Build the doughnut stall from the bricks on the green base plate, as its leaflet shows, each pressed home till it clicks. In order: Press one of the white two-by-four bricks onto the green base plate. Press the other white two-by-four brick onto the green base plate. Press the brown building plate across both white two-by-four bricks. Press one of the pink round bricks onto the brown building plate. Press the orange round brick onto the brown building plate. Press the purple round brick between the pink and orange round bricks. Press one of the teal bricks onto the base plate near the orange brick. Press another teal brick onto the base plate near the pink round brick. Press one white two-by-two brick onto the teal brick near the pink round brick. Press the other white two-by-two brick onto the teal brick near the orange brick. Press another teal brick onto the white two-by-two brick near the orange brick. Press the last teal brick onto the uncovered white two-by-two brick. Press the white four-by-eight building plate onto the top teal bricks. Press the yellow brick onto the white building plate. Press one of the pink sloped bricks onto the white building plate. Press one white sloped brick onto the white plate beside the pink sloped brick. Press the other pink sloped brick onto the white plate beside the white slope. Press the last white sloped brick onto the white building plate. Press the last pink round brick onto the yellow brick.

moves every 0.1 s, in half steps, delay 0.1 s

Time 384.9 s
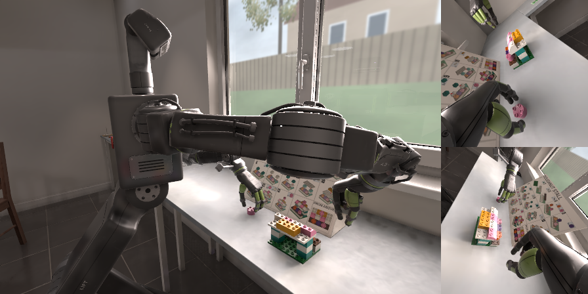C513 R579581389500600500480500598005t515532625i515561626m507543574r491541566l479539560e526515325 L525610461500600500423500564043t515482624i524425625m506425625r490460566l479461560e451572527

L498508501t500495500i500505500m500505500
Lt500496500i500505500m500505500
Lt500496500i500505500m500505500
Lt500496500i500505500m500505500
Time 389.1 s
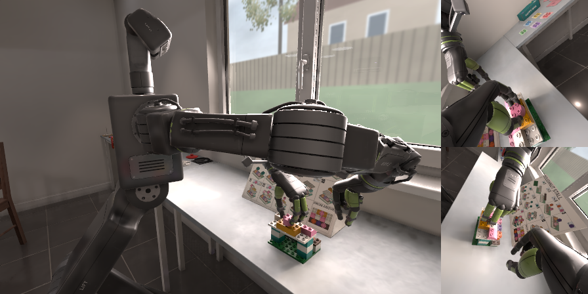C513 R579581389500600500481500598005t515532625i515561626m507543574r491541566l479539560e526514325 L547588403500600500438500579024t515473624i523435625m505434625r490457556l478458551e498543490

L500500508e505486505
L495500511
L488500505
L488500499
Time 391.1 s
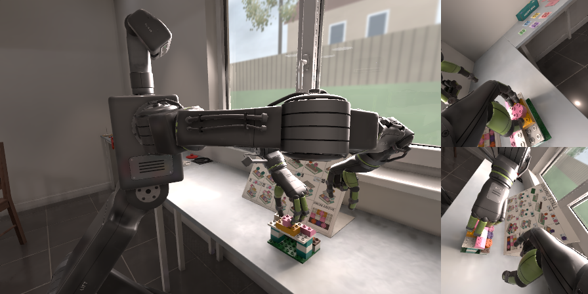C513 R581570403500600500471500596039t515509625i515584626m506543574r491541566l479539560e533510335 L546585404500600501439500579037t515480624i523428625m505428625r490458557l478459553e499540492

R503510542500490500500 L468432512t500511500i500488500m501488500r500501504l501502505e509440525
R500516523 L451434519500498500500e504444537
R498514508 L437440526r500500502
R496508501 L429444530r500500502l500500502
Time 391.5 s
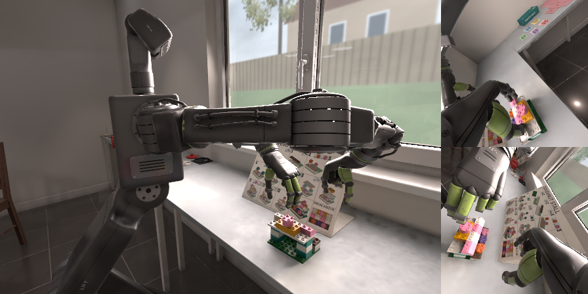C513 R582573409500600500467500594040t515509625i515584626m506543574r491541566l479539560e536511340 L539573407500600500439500579058t515490624i523417625m506417625r490459562l478461557e500530497

L432446529
R498498501 L441464525r500500502
L453484520r500500502l501500501
L472502511
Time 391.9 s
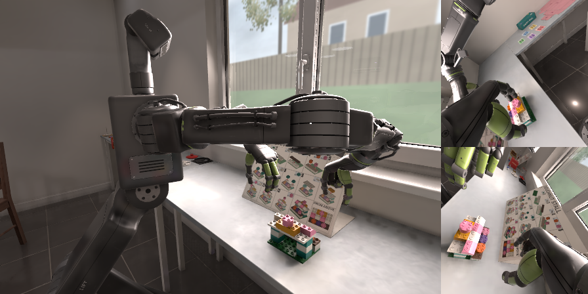C513 R581574409500600500467500594040t515509625i515584626m506543574r491541566l479539560e536511340 L525564412501600500439500579060t515491624i523416625m506416625r490459564l478461559e498526506

L488510505
L496510501r500501501
L498502501
hold
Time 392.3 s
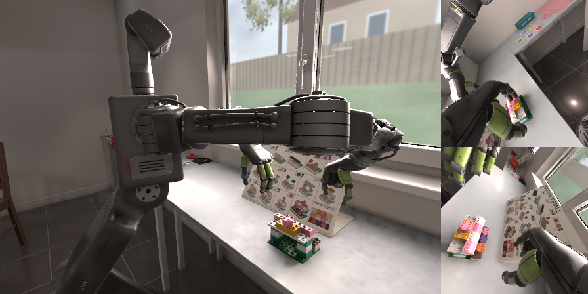C513 R582574409500600500467500594040t515509625i515584626m506543574r491541566l479539560e536511341 L523566413500600500439500579060t515491624i523416625m506416625r490459565l479461560e497527508

hold
hold
hold
hold
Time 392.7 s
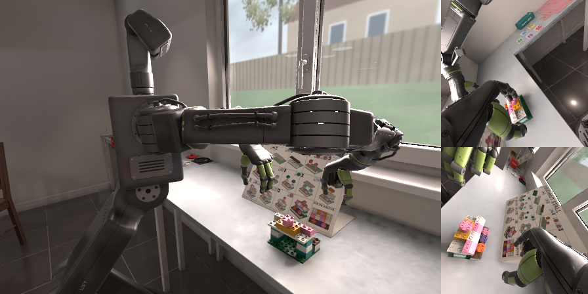C513 R582574409500600500467500594040t515509625i515584626m506543574r491541566l479539560e536511340 L523566413500600500439500579060t515491624i523416625m506416625r490460566l479461560e497527508

hold
hold
hold
hold
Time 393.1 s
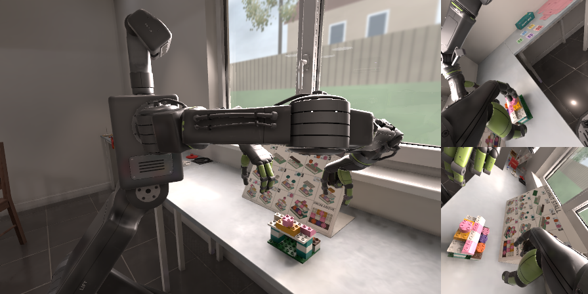C513 R582574409500600500467500594040t515509625i515584626m506543574r491541566l479539560e536511340 L523566413500600500439500579060t515491624i523416625m506416625r490460566l479461560e497527508

done
